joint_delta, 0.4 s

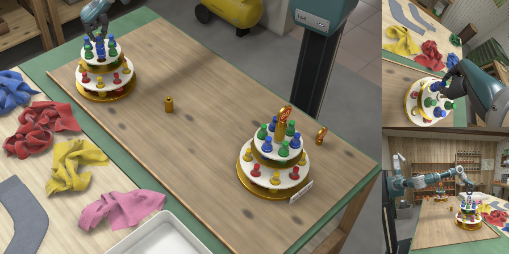R joints 102 58 -86 59 -107 71 -155, 664 -497 261, -1 0 -100, 91 -42 -1, 6, tips 15 31 124, 16 59 126, 7 44 65, -10 42 58, -22 40 53. Torso joints 617. Base. Camera 1467 525 1193, -53 -41 -74, -61 79 0

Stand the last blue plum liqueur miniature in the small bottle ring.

R491502499497498487498494t500507498i502491497m500500500r500500500l500500500 B500500500
